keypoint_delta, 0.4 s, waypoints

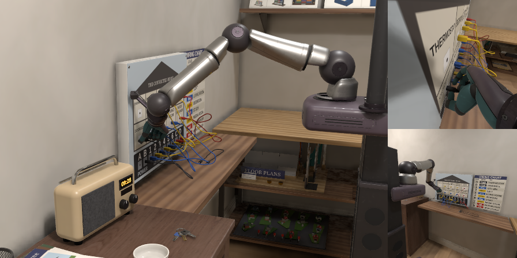R -177 431 1567, -48 85 21, 39 -1 92, 9, tips 17 30 106, 18 65 108, 6 43 73, -10 40 65, -22 40 57. Base. Camera 624, 0 24 97, 100 -1 0

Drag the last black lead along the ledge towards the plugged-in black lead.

R510486497498499494501499502i500500500m500500501r500500502l501499503 B500500500
